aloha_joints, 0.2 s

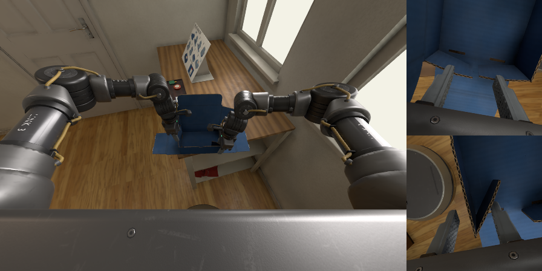R joints 78 21 -101 102 -66 -12 77, 460 -84 856, 0 21 -98, 100 3 0, 45. L joints 85 21 -105 91 -69 -4 71, 527 136 880, 1 -9 -100, -100 -1 -1, 55. Torso joints 784. Base. Head 0 56. Camera 119 -2 1468, 56 0 -83, 0 -100 0
[1.488, 0.362, -1.829, 1.597, -1.198, -0.063, 1.240, 0.50, 1.363, 0.364, -1.759, 1.787, -1.144, -0.202, 1.341, 0.41, 0.784, 0.000, 0.000, 0.000, 0.001, 0.976]

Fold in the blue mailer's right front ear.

[1.477, 0.356, -1.835, 1.578, -1.194, -0.057, 1.229, 0.51, 1.415, 0.424, -1.732, 1.850, -1.182, -0.156, 1.349, 0.64, 0.784, 0.000, 0.000, 0.000, 0.001, 0.976]
